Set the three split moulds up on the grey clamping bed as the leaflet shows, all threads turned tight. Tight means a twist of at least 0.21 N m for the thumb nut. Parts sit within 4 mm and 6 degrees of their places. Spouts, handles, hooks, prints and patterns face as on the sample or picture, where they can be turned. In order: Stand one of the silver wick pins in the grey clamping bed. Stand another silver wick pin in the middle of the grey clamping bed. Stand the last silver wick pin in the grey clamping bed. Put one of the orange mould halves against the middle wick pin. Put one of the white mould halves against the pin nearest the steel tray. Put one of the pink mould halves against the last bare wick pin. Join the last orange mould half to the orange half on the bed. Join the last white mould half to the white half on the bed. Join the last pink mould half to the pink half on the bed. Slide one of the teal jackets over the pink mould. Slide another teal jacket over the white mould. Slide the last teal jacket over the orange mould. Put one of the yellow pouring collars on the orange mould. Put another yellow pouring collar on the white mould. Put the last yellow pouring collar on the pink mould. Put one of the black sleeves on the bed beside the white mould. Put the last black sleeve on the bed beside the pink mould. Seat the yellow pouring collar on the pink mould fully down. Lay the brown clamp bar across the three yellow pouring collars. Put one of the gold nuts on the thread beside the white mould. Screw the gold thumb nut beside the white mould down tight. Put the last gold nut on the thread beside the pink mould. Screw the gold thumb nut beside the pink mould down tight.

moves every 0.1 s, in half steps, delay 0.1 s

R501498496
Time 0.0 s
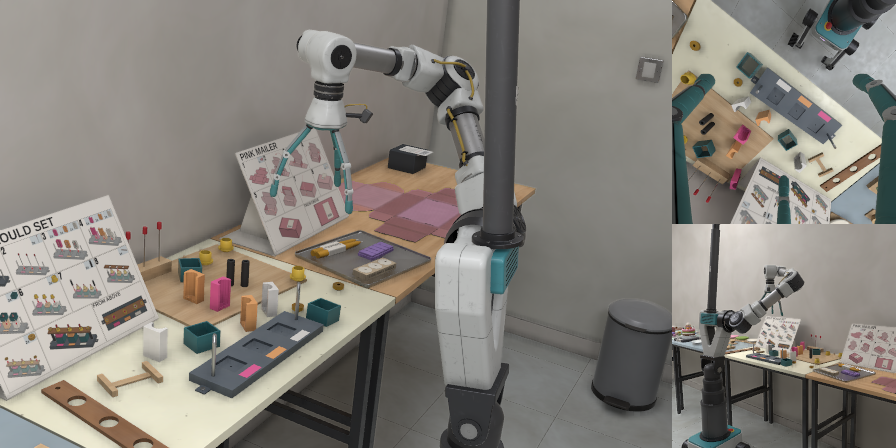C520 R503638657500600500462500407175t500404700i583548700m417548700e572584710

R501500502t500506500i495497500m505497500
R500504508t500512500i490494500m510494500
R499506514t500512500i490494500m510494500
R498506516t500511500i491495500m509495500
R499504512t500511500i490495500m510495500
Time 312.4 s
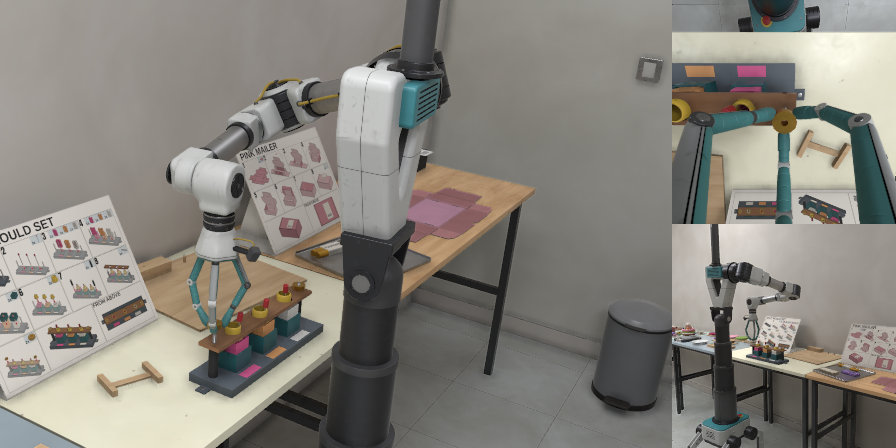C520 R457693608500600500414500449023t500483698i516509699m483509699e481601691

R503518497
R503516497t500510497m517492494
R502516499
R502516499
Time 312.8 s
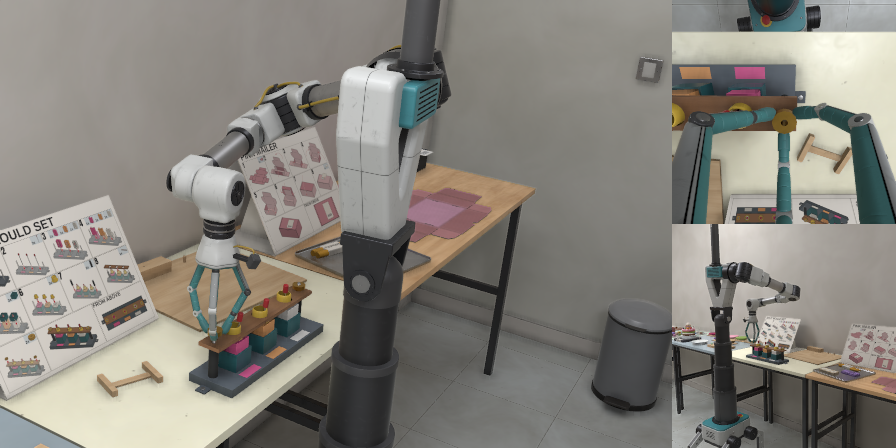C520 R458696608500600500414500449024t500483698i516509699m484509699e482603691

R502514499
hold
hold
hold
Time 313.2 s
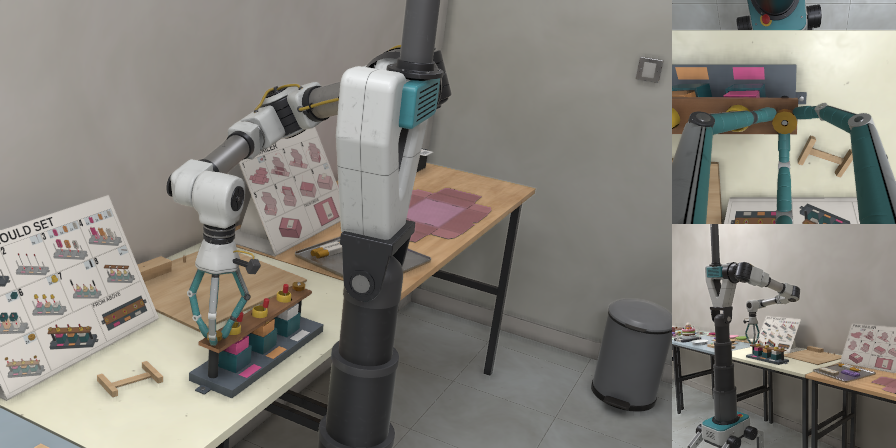C520 R458698608500600500414500449023t500483698i516509699m484510699e482604690

R501502496
R501502496500504498500
R501502496500520498500
R501502496500542500500
R501502496502570500500
R503502497502592500500
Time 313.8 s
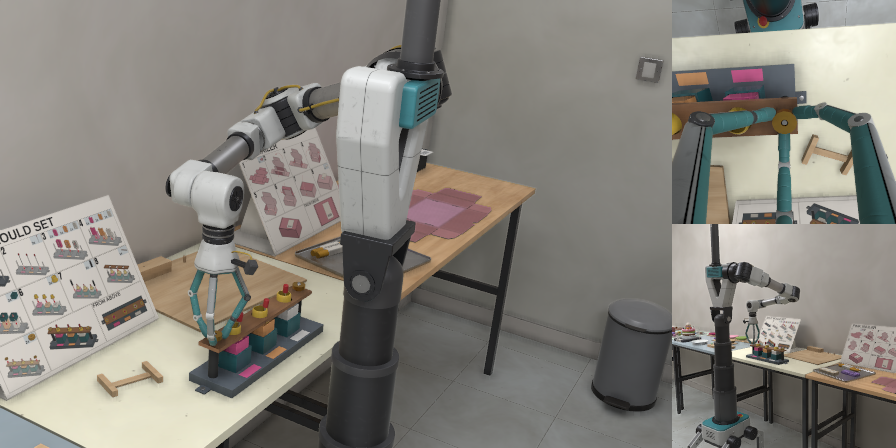C520 R457699608500600500409500458023t500483698i516509699m484510698e482605690

R501502496500612500500
R500502498500624500500
R500502498500630500500
R500502498500632500500
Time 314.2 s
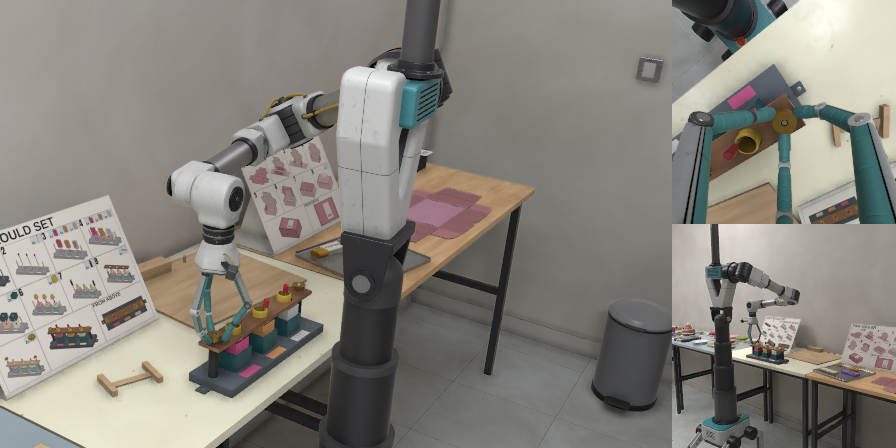C520 R457699608500600500401500517023t500483698i516508699m484510698e486610690

R501502496500632500500
R500502498500632500500i481493493m515491494
R500502498502632500500
R500500498502634500500
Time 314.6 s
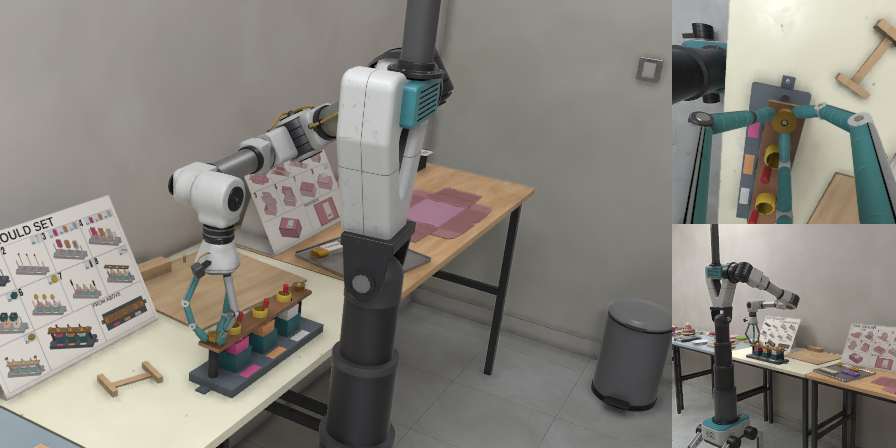C520 R457699608500600499441501581023t500483698i516508699m485510698e491617690

R500500498502634500500
R502500499500634500500
R502500499500632500500
R502500499500632500500
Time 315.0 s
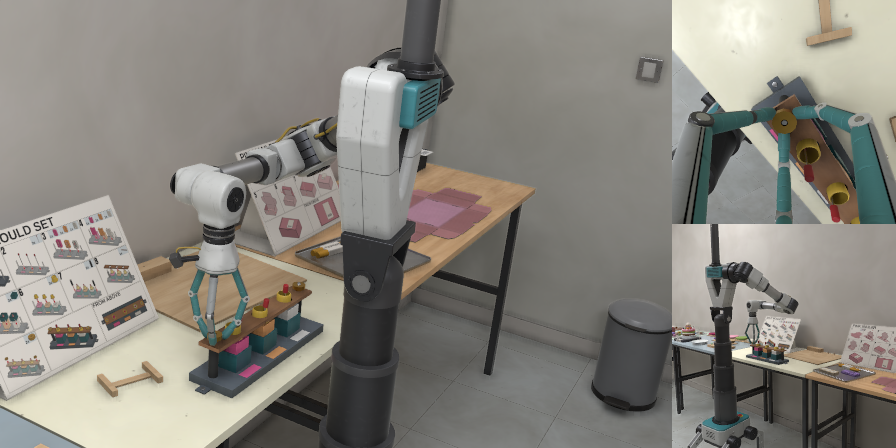C520 R457699608500600499515501599023t500483698i516509699m484509698e497625688

R502500499502632500500e542550479
R502500499502632500500
R502500499502632500500
R502500499500632500500e528532484
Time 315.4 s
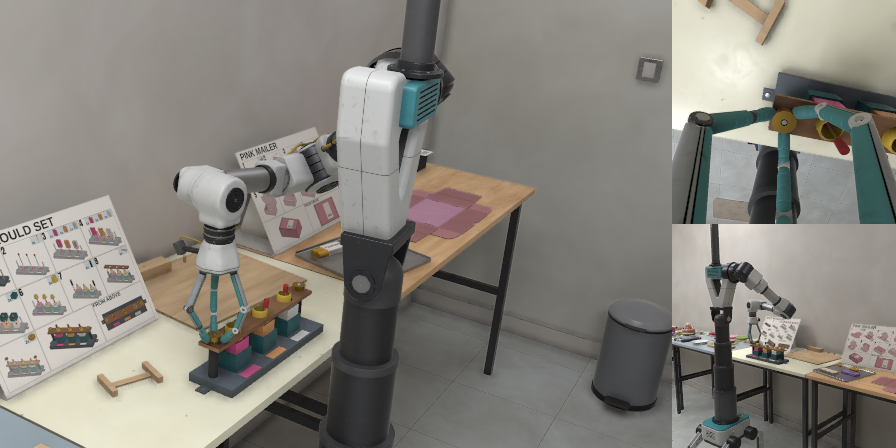C520 R457699608499600499580501559023t500482698i516509699m484509698e503633684

R502500499500632500500e514514493
R502500499500632500500e504502499
R502500499500632500500e502498500
R502500499500630500500e499496504
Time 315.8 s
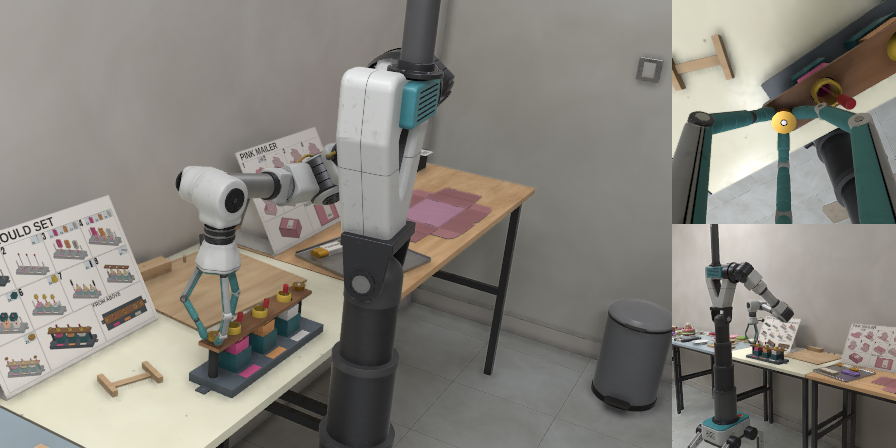C520 R457699608499600500599501485023t500482698i516509699m484509698e506637682

R502500499500630500500e497494505
R502500499500632498500e502502500
R503500497500632498500e502502499
R503500497500628500500e512512493
